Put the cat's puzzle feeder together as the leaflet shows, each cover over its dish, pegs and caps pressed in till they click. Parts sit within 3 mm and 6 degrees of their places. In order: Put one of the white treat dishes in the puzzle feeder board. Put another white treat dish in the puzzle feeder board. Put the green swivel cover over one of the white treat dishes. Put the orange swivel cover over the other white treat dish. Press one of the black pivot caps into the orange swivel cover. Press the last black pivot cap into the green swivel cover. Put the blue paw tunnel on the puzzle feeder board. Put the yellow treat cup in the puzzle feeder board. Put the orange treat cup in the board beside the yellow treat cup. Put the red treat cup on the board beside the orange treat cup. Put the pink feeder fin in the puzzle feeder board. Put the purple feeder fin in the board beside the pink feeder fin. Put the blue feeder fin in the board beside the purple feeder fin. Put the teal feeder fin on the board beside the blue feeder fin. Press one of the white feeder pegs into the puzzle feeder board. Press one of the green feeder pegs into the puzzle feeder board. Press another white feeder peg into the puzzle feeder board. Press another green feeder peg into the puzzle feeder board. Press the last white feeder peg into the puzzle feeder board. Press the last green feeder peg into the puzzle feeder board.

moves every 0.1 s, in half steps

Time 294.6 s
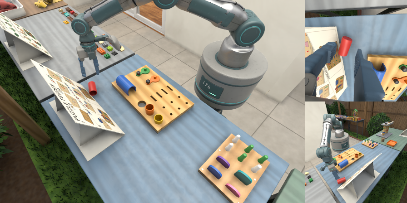C552 R422660428502599489591503541053e510562438

R480536482492516503500
R490530492495508502500
R499520497
R502512501
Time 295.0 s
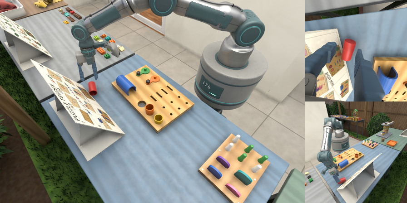C552 R419668425500599485594505534053e508569438

R503506499
hold
hold
hold
R500500500
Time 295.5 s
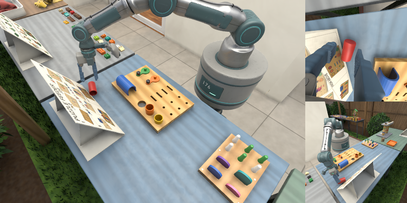C552 R418669425500599485594505534053e507570438

R497504501500498500500
R495506502
R495508502501498503500
R499520502
